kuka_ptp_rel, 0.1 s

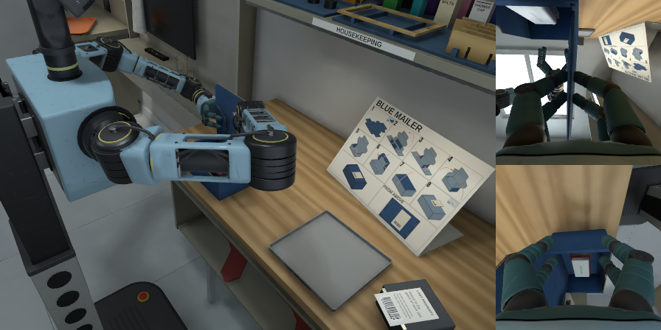R joints 101 51 -111 116 -88 64 68, 436 -138 968, 7 20 -98, -99 9 -5, 63, tips 18 -40 131, 19 40 131, -19 42 132, -19 -41 132. L joints 75 46 -103 77 3 56 -25, 518 71 1008, 1 -99 -14, 100 1 -1, 2, tips 19 -2 127, 19 -20 129, -19 -23 129, -19 -4 125. Torso joints 747. Base. Camera -96 -807 1642, 51 61 -61, 79 -61 4

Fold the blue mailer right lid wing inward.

R: PTP_REL {A1 -1.82, A2 5.46, A3 0.82, A4 0.58, A5 2.38, A6 -5.14, A7 -3.70}
R: GRIP(64.0)
L: PTP_REL {A1 -0.02, A2 -0.05, A3 0.00, A4 -0.10, A5 0.01, A6 0.05, A7 0.00}
L: GRIP(0.0)
L: SET_index({index_x 0.0, index_y 1.0, index_z -0.3})
L: SET_middle({middle_x 0.0, middle_y 1.2, middle_z -0.5})
